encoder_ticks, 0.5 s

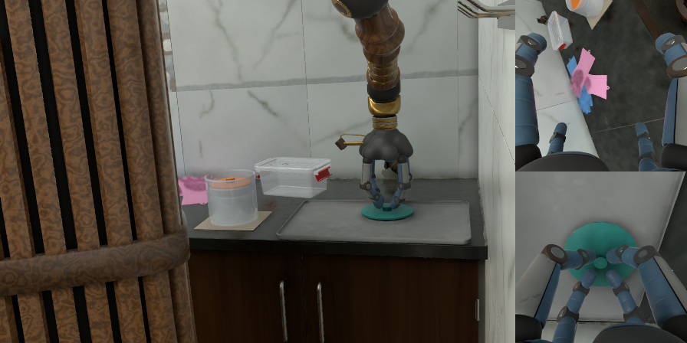R joints -67 -45 71 72 48 -64 49, 318 -704 41, 0 1 -100, 32 -95 -1, 31, tips 0 -25 179, 25 0 179, 0 25 179, -25 0 179. L joints 27 6 -19 99 51 -103 -18, 584 113 293, 4 -73 -68, -91 26 -32, 195, tips 0 110 179, 110 0 179, 0 -110 179, -110 0 179. Torso joints 740. Base. Camera -1054 -153 456, 96 -16 -21, -18 -98 -8
1289,1537,2851,2873,2596,1321,2601,31,0,-25,179,25,0,179,0,25,179,-25,0,179,2353,2121,1829,3177,2625,871,1844,195,0,110,179,110,0,179,0,-110,179,-110,0,179,740,0,0,2048

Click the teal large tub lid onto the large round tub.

1279,1546,2854,2847,2593,1337,2593,31,0,-25,179,25,0,179,0,25,179,-25,0,179,2353,2122,1829,3177,2625,871,1845,195,0,110,179,110,0,179,0,-110,179,-110,0,179,740,0,0,2048
